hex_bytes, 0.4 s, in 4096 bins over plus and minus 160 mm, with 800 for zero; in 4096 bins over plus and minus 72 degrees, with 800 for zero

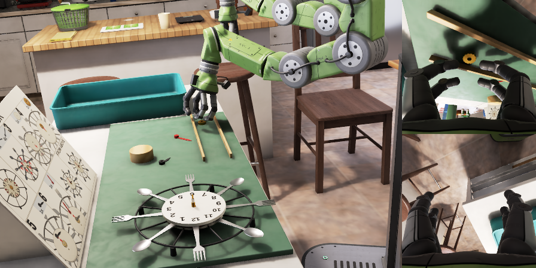R 84 378 1885, 0 100 0, -23 0 -97, 126, tips 18 -74 147, 18 74 147, -18 74 147, -18 -74 147. L -55 508 1412, -31 93 -17, 48 0 -88, 33, tips 19 24 131, 18 -24 131, -18 -25 131, -18 25 131. Base. Camera 1362, -3 37 93, 100 8 0

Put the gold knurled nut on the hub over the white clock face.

8008008008008008000008008008008008008008008008008008008008218018767FC8067FABCC800800800800800800800800800800800800800800800
